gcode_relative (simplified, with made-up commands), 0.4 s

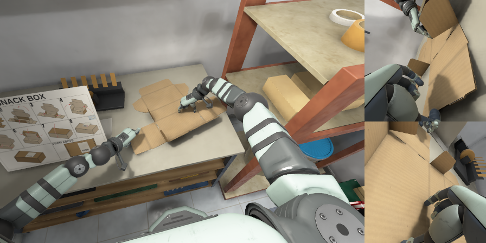R 625 -153 13, 0 1 -100, 18 98 1, 48, tips 13 -3 104, 12 78 105, 5 37 61, -9 34 55. L 519 127 20, 41 -7 -91, -60 73 -33, 30, tips 12 -10 91, 13 -67 91, 5 -37 63, -9 -34 56. Base. Head -13 55. Camera 122 -14 671, 55 -13 -82, -22 -98 0

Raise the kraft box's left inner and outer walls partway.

T1 G91 G1 X0.0 Y0.4 Z0.1 A0.0 B0.0 C0.0 S44.3
T2 G91 G1 X1.5 Y-15.5 Z42.8 A-8.4 B-8.8 C-2.4 S28.2
